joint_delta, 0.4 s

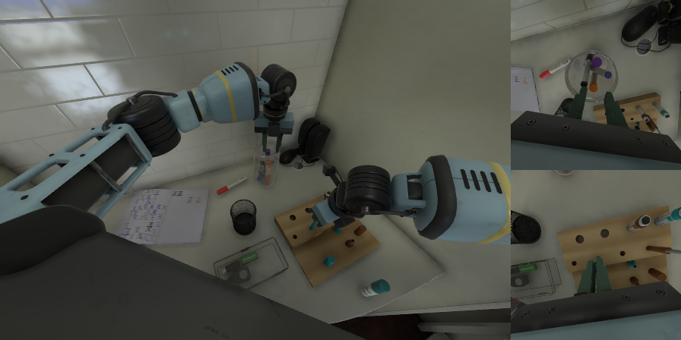R joints 121 30 -112 114 -104 60 -136, 460 -73 112, 18 18 -97, 70 -72 0, 5. L joints 112 17 -81 64 -96 96 -119, 617 118 194, -2 1 -100, 25 -97 -1, 32. Torso joints 416. Base. Head 19 48. Camera 184 25 571, 63 22 -74, 32 -95 0

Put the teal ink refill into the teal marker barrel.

R506502504504508505498496 L505500502501503505501500 B500500500 E499500
